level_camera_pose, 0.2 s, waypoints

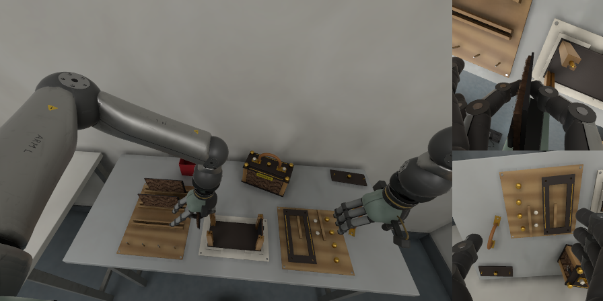R 375 561 226, -1 100 1, -100 -1 9, 108, tips 0 -64 145, 23 62 147, 0 62 147, -23 62 147. L -95 668 301, -20 98 -4, 96 20 17, 1, tips 0 10 144, 23 -77 145, 0 -9 146, -23 -84 143. Base. Camera 829, 0 75 66, 100 0 0
R594640306499600501400499509108t500500500i500500500m500500500r500500500 L476667325480598496596520517001t500500500i500500500m500500500r500500500 B500500500

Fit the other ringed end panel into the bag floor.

R594640306500600501400499509108 L483665324477597499597523502000t500474485m500540471r500495497
